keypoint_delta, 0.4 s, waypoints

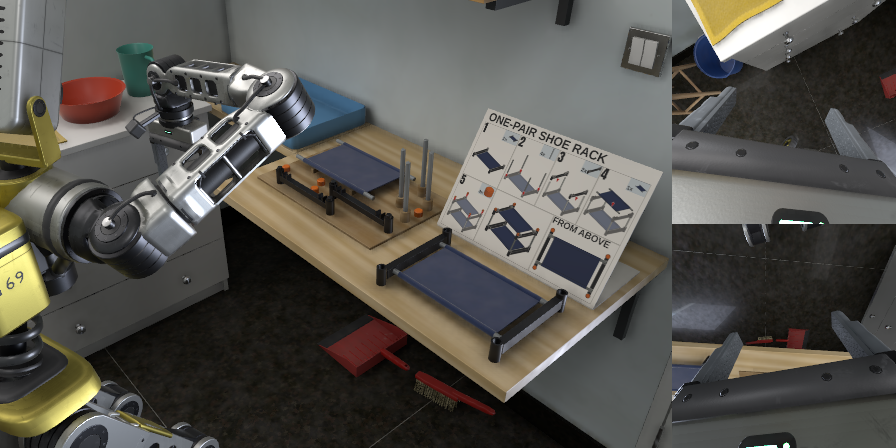R -302 602 1093, 0 100 0, -85 0 53, 110. L -841 595 1433, -10 95 28, 100 9 3, 110. Base. Camera 859, -1 55 84, 100 1 0

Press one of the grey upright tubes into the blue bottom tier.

R500501503500500499500500499 L500501502499500499499500498 B582504565
